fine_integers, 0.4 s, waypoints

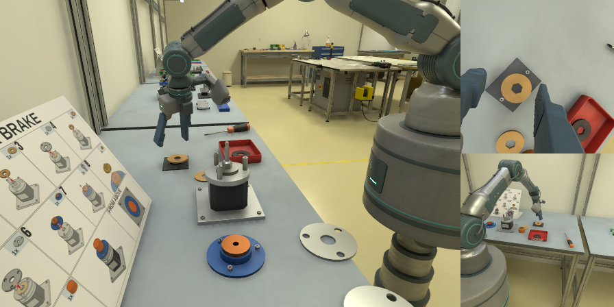R 746 8 84, 10 -27 -96, -68 -72 13, 74. Base. Camera 437 813 376, 18 -91 -38, -98 -19 0
74557,811,8355,27149,-10570,2773,7443,0,0,0

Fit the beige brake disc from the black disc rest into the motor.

74722,537,2666,27098,-10689,2752,7442,-5,0,1
